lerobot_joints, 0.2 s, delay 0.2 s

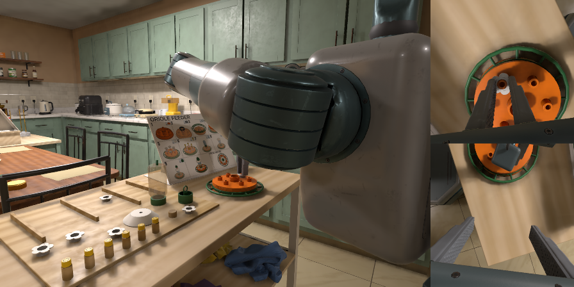R joints 106 59 -93 101 -71 89 -41, 586 -336 1007, 3 23 -97, 99 -11 0, 97. L joints 103 -9 -111 70 -69 74 -22, 605 -165 877, 0 0 -100, -99 10 0, 22. Torso joints 618. Base. Camera -149 480 1154, 81 -56 -17, -56 -83 0
{"right_j1.pos": 106.2, "right_j2.pos": 59.3, "right_j3.pos": -92.9, "right_j4.pos": 100.6, "right_j5.pos": -71.1, "right_j6.pos": 89.2, "right_j7.pos": -41.3, "right_grip.pos": 76, "left_j1.pos": 103.4, "left_j2.pos": -9.1, "left_j3.pos": -110.8, "left_j4.pos": 69.9, "left_j5.pos": -69.1, "left_j6.pos": 73.8, "left_j7.pos": -22.5, "left_grip.pos": 17, "t1.pos": 618.2, "forward.pos": 0.0, "left.pos": 0.0, "turn_left.pos": 0.0}

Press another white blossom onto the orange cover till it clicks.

{"right_j1.pos": 106.4, "right_j2.pos": 59.4, "right_j3.pos": -92.8, "right_j4.pos": 100.9, "right_j5.pos": -71.1, "right_j6.pos": 89.2, "right_j7.pos": -41.1, "right_grip.pos": 76, "left_j1.pos": 104.1, "left_j2.pos": -8.8, "left_j3.pos": -110.4, "left_j4.pos": 70.6, "left_j5.pos": -69.0, "left_j6.pos": 74.0, "left_j7.pos": -22.0, "left_grip.pos": 17, "t1.pos": 618.3, "forward.pos": 0.1, "left.pos": 0.0, "turn_left.pos": 0.0}
